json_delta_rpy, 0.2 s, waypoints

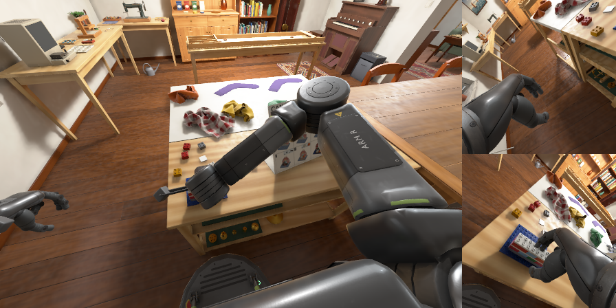R 366 5 103, 0 0 -100, 100 0 0, 45, tips 15 17 124, 24 77 125, 6 77 126, -10 40 66, -22 39 60. L 361 431 131, 0 0 -100, -100 9 0, 42, tips 15 -18 124, 24 -75 125, 7 -75 126, -10 -41 66, -21 -39 60. Base. Head -13 46. Camera 95 -16 586, 64 -16 -75, -23 -97 1

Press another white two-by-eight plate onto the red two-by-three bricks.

{"right": {"position": {"x": -7.4, "y": 0.3, "z": -6.8}, "grip": 0.46, "thumb": {"thumb_x": 0.1, "thumb_y": 0.1, "thumb_z": 0.0}, "index": {"index_x": 0.0, "index_y": 0.4, "index_z": 0.6}, "middle": {"middle_x": 0.0, "middle_y": -0.2, "middle_z": 0.0}, "ring": {"ring_x": 0.0, "ring_y": 0.3, "ring_z": -0.3}, "little": {"little_x": 0.4, "little_y": -0.2, "little_z": -0.2}}, "left": {"position": {"x": -0.1, "y": 0.0, "z": -0.2}, "thumb": {"thumb_x": 0.0, "thumb_y": 0.1, "thumb_z": 0.0}, "index": {"index_x": 0.0, "index_y": -0.6, "index_z": 0.0}, "middle": {"middle_x": 0.0, "middle_y": 0.1, "middle_z": 0.0}, "ring": {"ring_x": 0.0, "ring_y": 0.0, "ring_z": -0.3}, "little": {"little_x": -0.2, "little_y": 0.0, "little_z": -0.3}}}
